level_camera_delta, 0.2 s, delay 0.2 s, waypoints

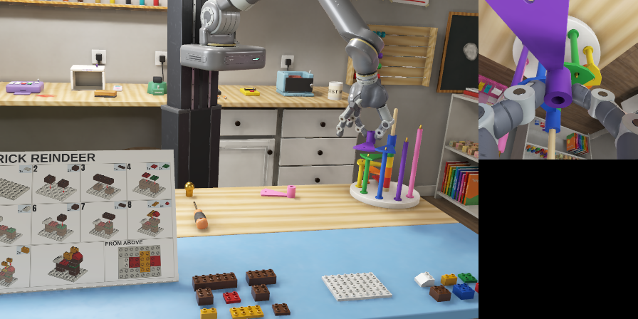R 425 345 1498, 25 93 26, -73 1 69, 20, tips 0 -23 175, 30 95 176, 0 20 177, -30 97 176. Base. Camera 1311, 1 29 96, 100 -5 0

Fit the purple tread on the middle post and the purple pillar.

R556415546500452500486t500518493i500500500m500472488r500500500 B500500500
